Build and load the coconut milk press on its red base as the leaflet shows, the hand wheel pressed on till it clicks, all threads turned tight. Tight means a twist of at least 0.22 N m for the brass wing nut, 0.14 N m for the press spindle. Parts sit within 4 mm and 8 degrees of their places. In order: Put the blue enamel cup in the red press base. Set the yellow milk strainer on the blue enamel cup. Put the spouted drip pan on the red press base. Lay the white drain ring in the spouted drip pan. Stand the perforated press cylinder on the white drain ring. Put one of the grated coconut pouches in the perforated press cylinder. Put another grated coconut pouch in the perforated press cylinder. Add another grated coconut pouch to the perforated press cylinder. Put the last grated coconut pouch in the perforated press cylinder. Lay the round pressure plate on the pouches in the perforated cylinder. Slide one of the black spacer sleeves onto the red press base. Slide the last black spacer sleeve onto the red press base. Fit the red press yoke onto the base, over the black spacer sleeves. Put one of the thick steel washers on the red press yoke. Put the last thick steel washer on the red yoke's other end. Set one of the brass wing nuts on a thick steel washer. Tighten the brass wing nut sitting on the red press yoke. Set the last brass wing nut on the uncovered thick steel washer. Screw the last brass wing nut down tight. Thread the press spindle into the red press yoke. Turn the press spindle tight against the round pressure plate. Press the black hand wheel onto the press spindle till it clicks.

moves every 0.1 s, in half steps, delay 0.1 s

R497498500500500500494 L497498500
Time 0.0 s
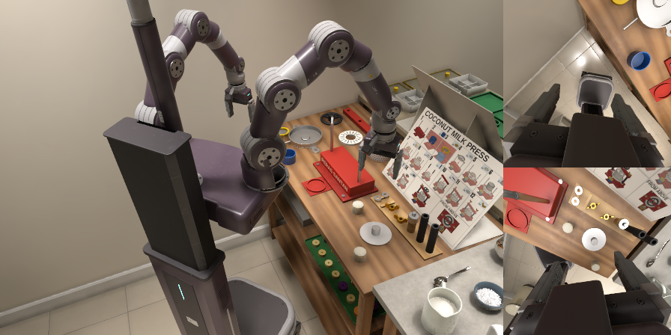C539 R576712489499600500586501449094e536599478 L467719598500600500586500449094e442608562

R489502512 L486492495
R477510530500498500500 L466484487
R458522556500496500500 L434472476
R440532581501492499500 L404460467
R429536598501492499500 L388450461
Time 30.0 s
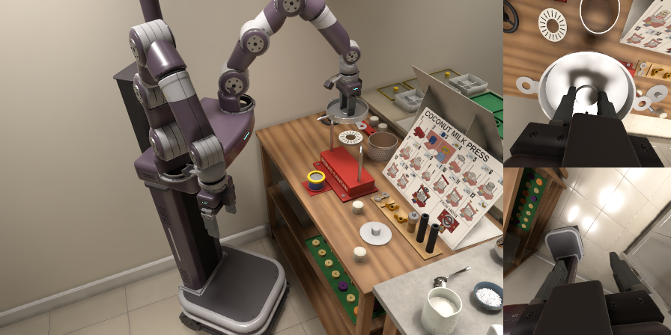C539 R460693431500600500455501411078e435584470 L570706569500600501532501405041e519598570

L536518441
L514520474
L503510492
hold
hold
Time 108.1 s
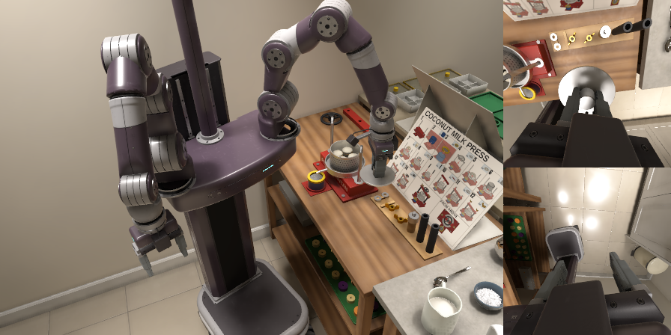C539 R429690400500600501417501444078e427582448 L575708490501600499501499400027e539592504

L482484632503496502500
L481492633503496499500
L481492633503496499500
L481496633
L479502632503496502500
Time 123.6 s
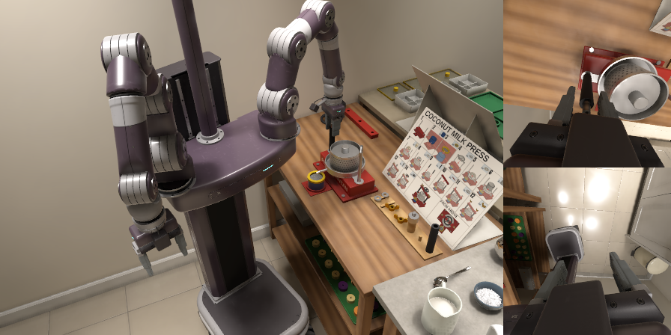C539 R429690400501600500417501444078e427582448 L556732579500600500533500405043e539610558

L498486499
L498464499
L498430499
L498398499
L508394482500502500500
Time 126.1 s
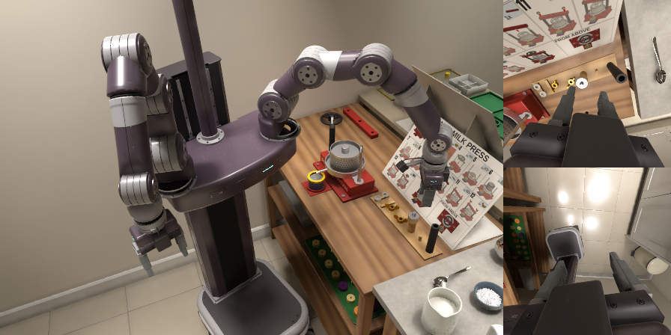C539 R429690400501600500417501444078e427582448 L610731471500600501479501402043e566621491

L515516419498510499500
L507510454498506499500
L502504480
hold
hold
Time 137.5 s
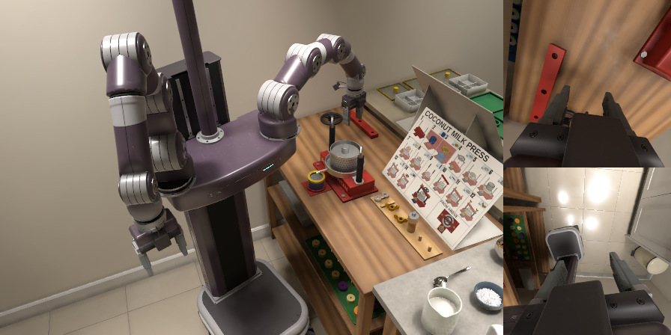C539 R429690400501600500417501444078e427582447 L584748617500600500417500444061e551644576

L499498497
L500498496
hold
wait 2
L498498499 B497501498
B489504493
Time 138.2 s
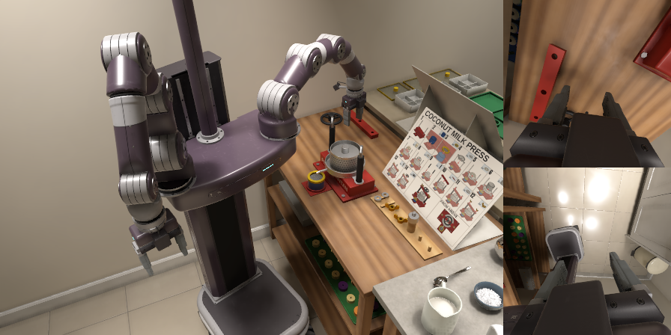C539 R429690400501600500417501444078e427582447 L584748617500600500417500444061e551644576

B477508486
B464512479
B454516473
B446520467
B441522464
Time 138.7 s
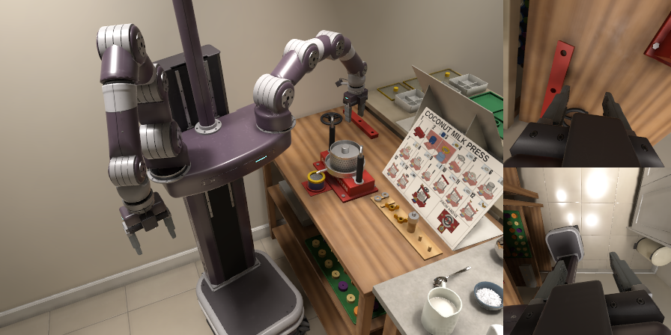C539 R418690419501600500413501450078e420581464 L587748625500600500414500450061e552645585

B438523462
B439523463
B442521464
B448519468
B456516473
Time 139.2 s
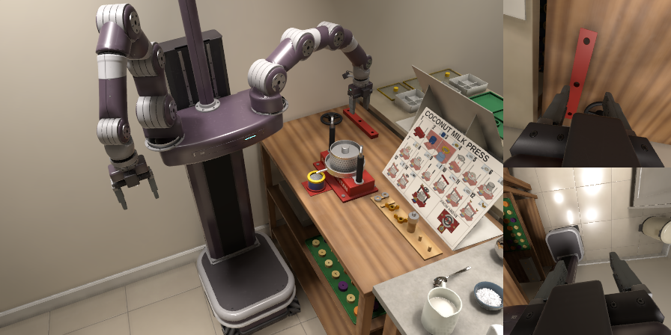C539 R400689458501600500407501462078e408582501 L596748639500600500408500462061e555644604

B466512480
B478507487
hold
hold
hold
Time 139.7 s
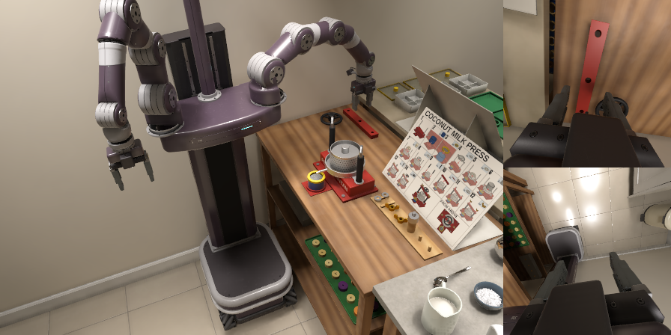C539 R395690474501600500406501467078e404582519 L599748645500600499406500466061e558644613

hold
hold
hold
hold
hold
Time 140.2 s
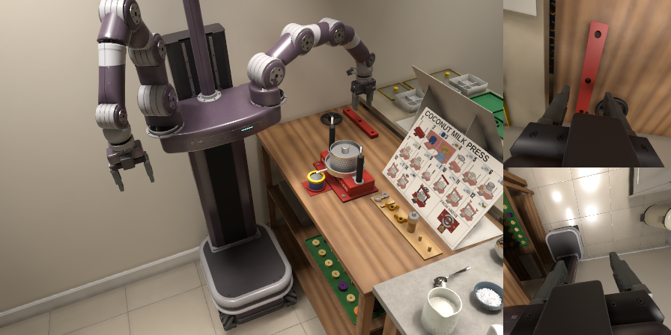C539 R395690474501600500406500467078e404582520 L599748645500600500406500466061e557645613

hold
L496518501
L493542502
L493560502
L498566501
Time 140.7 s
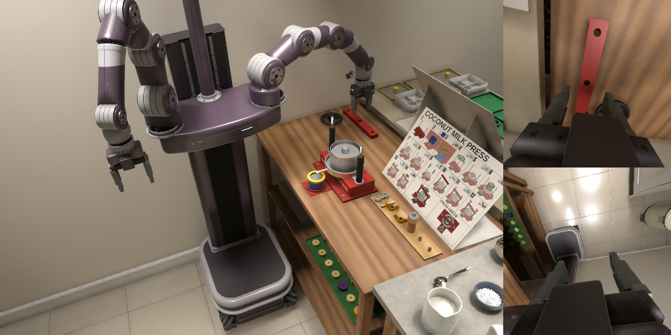C539 R395690474501600500406501467078e404582520 L599754645500600500406500466061e558648614

L498566499
L499560498
L499544498
L500528500
L500512500
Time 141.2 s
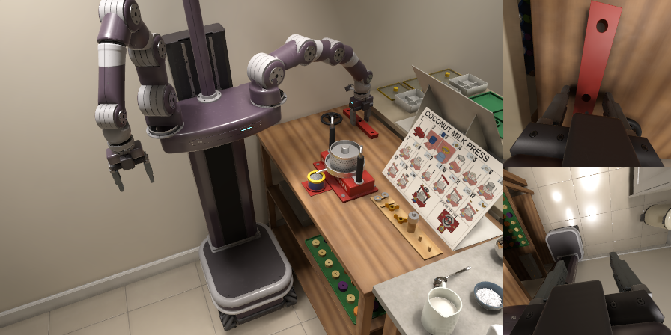C539 R395690474501600500406501467078e404582520 L598769645500600499406500466061e558664614

hold
hold
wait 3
L499496498
hold
hold
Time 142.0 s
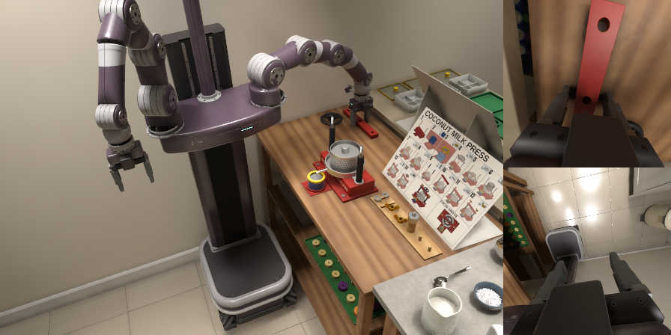C539 R395690474501600500406501467078e404582520 L598770645500600500406500466061e558665614

hold
L501498498500502500460
L501498498500502500460
L498498499500500500460
L498498499502500501490
L498484499502498501490
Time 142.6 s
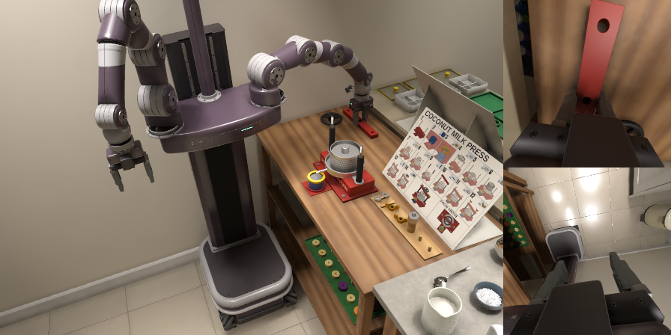C539 R395690474501600500406501467078e404582520 L599770645500600500406500467036e558665614

L499462498500498500490
L500428500500496500500
L498392499500492500500
L497368495500486500500
L494362484500484500500
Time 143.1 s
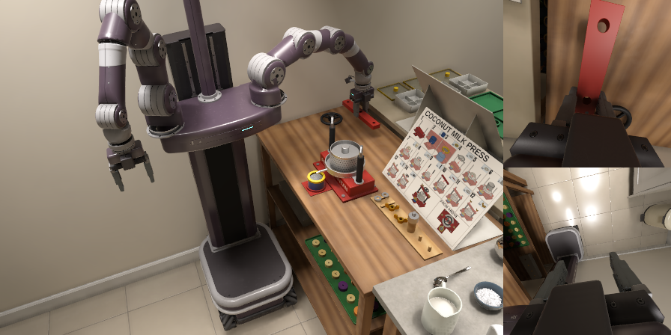C539 R395690474500600500406500467078e404582520 L599754645501600500407501462036e558652614

L485374463499480502500
L477386438499472502500
L467406413499468502500
L459428394500466500500
L453444385498464500500
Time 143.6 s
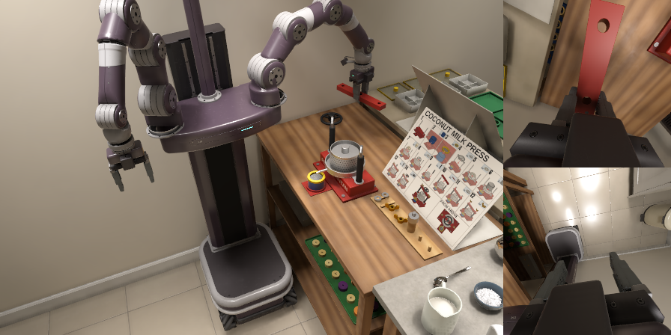C539 R395690474500600500406500467078e404582520 L593726631501600501419501442036e553621605

L452454380498464501500
L450456380498464501500
L450458380498464501500
L450458380498462501500
L450458380498464501500
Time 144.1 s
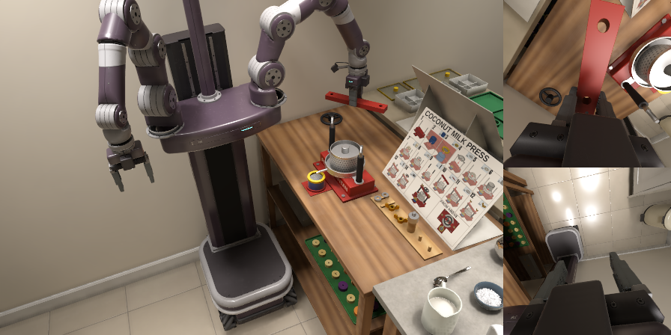C539 R395690473500600500406500467078e404582520 L581715600501600501443501418036e544602587

L450458380498464501500
L450458382498464501500
L451458384498464501500
L453460385498464501500
L462474408498472501500
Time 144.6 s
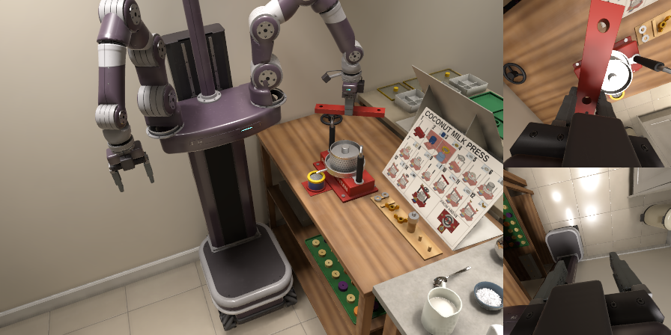C539 R395690473500600500406500467078e404582520 L569705570500600501474501404036e531591569

L476500442498484501500
L489512472498492501500
L496508491498496499500
hold
hold
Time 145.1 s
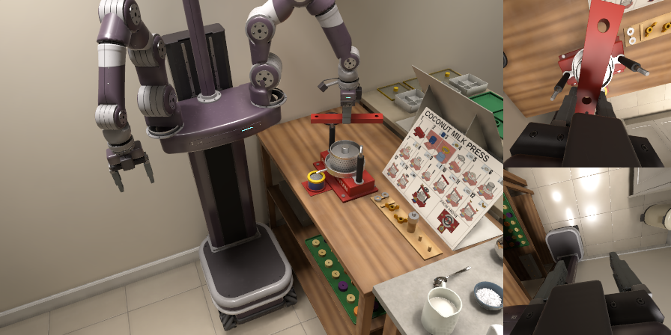C539 R395690473501600500406501467078e404582520 L565706559500600500485500401036e527590563

hold
hold
L500496500
hold
L500496502
hold
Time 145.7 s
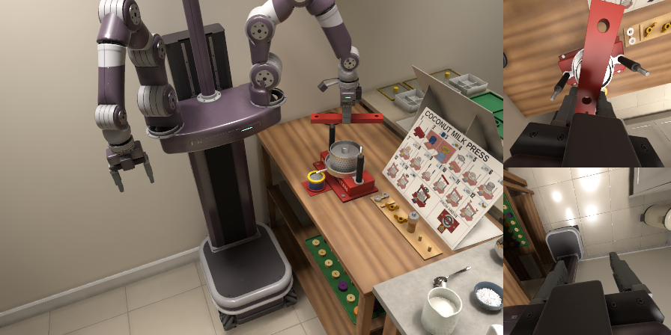C539 R395690473501600500406501467078e404582520 L565706559500600500485500401036e527590563

hold
hold
L499498498500516500500
L497502495500534500500
L496504491500556498500
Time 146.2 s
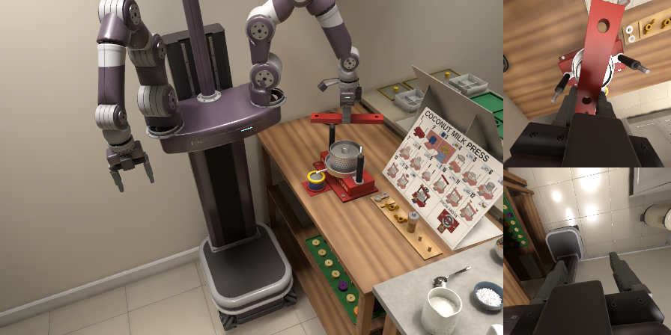C539 R395690473501600500406501467078e404582520 L565706558500600500477500403036e527590563

L497506487500572498500
L498508485500582498500
L498508485499584498500
L497508487499580498500
L497506489501570498500
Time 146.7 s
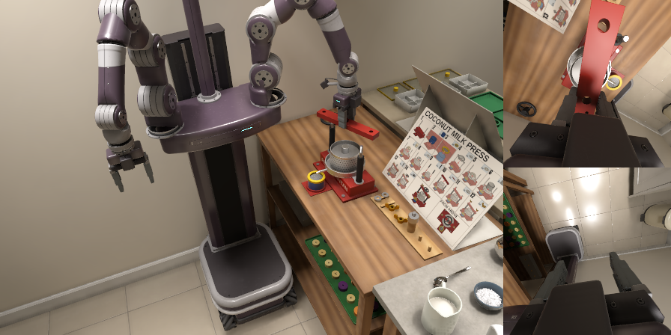C539 R395690473501600500406501467078e404582520 L564709555502600499420501440036e529591561

L496508493500548500500
L497510495500526500500
L498508499500510500500
L500506500
L499504502
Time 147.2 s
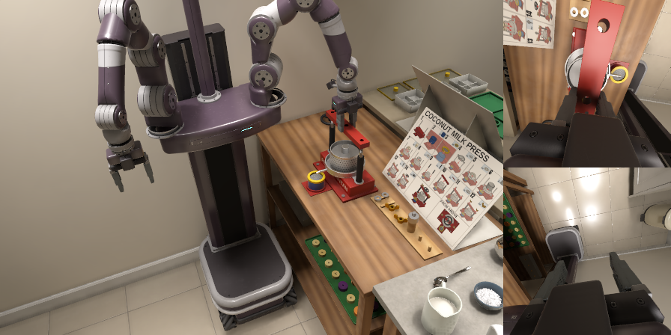C539 R395690473501600500406501467078e404582520 L564712553502600499405501468036e531593560

L498506501
L498506499
L498506499
hold
L498498501
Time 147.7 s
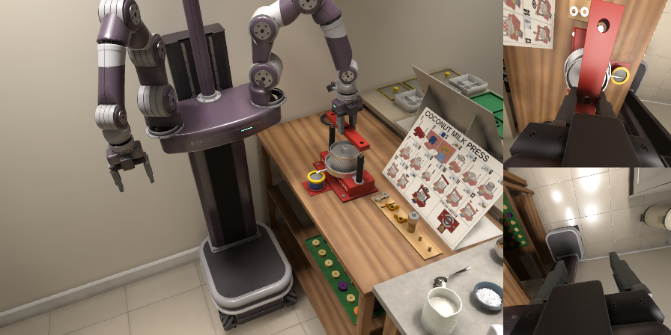C539 R395690473501600500406501467078e404582520 L564715553502600499405501467036e533594560

hold
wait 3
L498512500
L498530500
L500538500
L500534500
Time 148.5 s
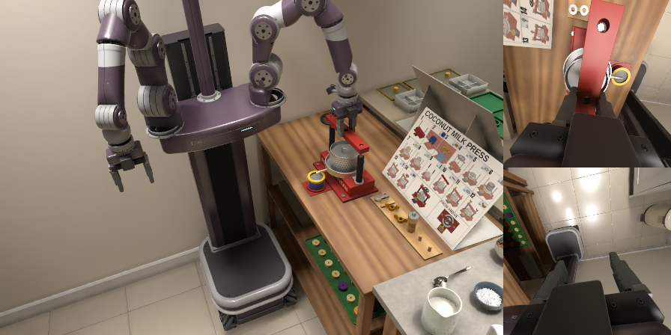C539 R395690473501600500406501467078e404582520 L564718553502600499406501467036e536597559

L498526499
L498514499
hold
L498498499
hold
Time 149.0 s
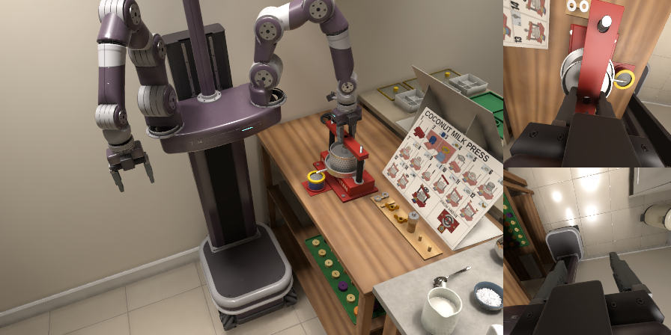C539 R395690473501600500406501467078e404582520 L564725554502600499406501467036e540601558

hold
L498500500498502500514
hold
hold
hold
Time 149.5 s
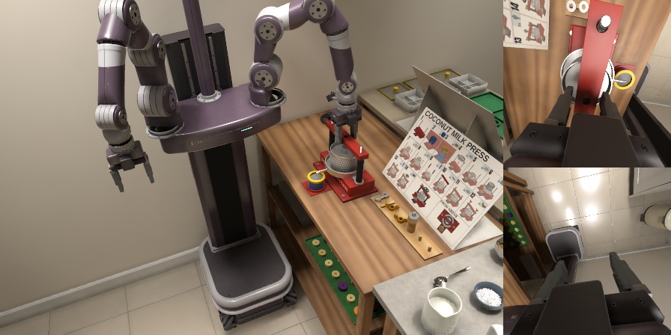C539 R395690473501600500406501467078e404582520 L564725554502600499405501468050e540601559

L500496500
L500478500
L501456496500498500500
L512438476500488500500
L529434452502478500500
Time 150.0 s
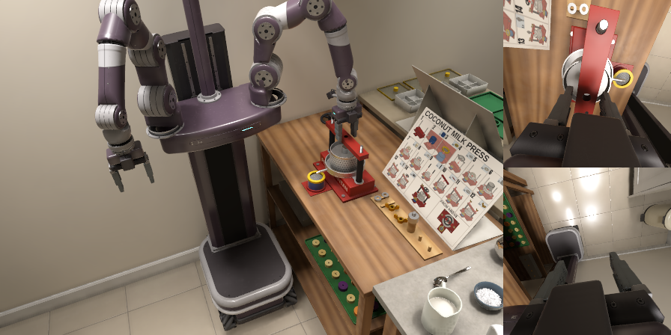C539 R395690473501600500406501467078e404582520 L564721553502600499405501467050e537598559

L546448425501468502500
L560470404500462502500
L567486393500460502500
L567494391499460502500
L564514397498460501500
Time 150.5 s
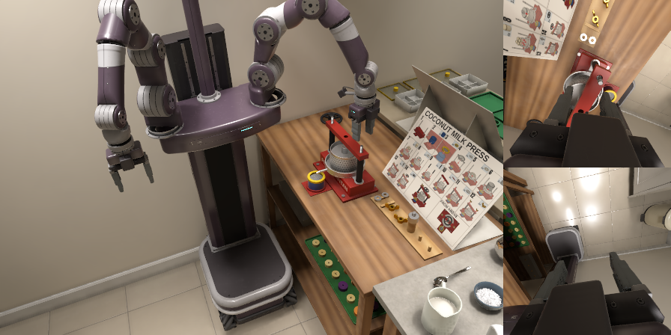C539 R395690473501600500406501467078e404582520 L577709534501600501418501442050e537596550

L558536403498460499500
L546568425498464499500
L532588448498472499500
L515580475498482499500
L504556491497490497500
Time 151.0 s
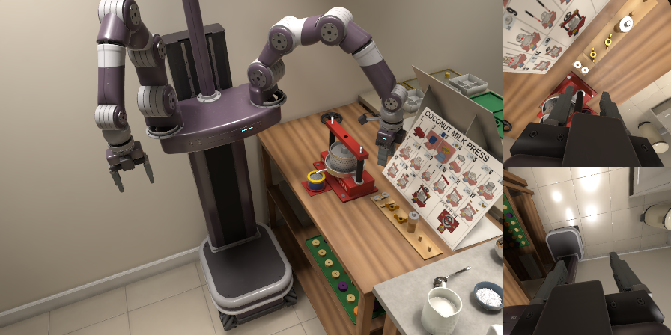C539 R395690473501600500406501467078e404582520 L590722512499600501441501419050e550613536

L501528498497494497500
hold
hold
hold
B501500501
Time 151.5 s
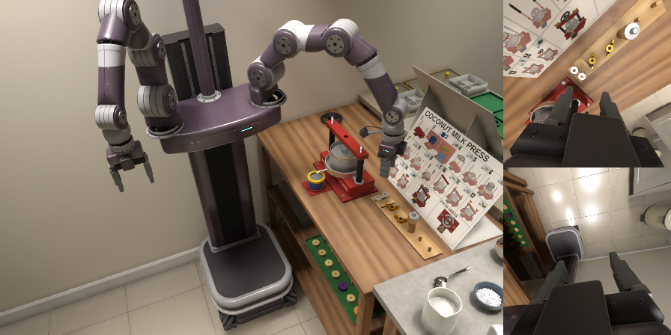C539 R395690473501600500406501467078e404582520 L591730511500600500445500416050e552619534

L498498501 B506496510
B516489527
B527481545
B536476557
B539475562
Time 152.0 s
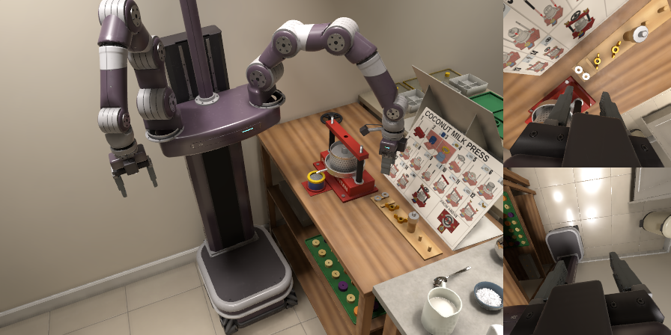C539 R400689464501600500408500460078e406582510 L592729515500600499451499413050e552618534

B537477559
B529481548
B519487531
B507495513
hold
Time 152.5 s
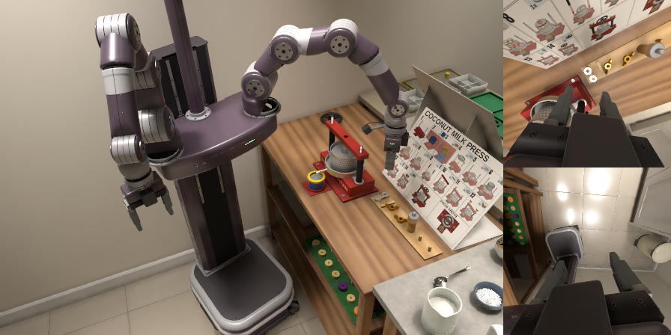C539 R416690435500600501417501444078e413581484 L596730521500600500468500405050e553618535

hold
hold
hold
hold
hold
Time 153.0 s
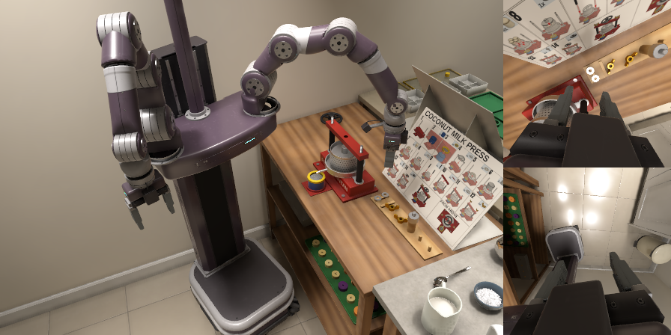C539 R416690436500600500417501444078e413582484 L596730523500600500468500405050e553618535

hold
L496488503500486500485
L498486499500468500500
L499528497500450500500
L499580497500438500500
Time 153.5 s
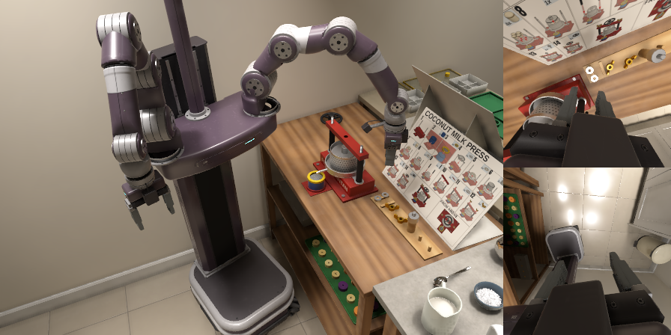C539 R416690436501600500417501444078e413582484 L596728522500600500479500402035e552618535

L498616499500438500500
L499618502498446499500
L497596501498460499500
L497562501499474497500
L497530501499486497500
